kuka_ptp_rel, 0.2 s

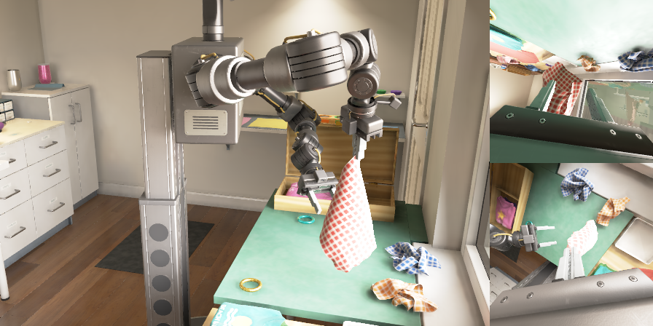R joints 111 54 -99 125 -72 17 -42, 448 -262 382, 6 30 -95, 47 -85 -23, 2. L joints 52 19 -99 111 -4 -35 58, 402 -121 170, 30 -82 -50, 94 34 0, 60. Torso joints 802. Base. Camera 209 -1473 742, -4 95 -31, 100 4 1

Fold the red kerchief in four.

R: GRIP(3.3)
L: PTP_REL {A1 -2.37, A2 -0.67, A3 0.25, A4 -1.86, A5 4.75, A6 1.59, A7 -4.31}
L: GRIP(54.5)
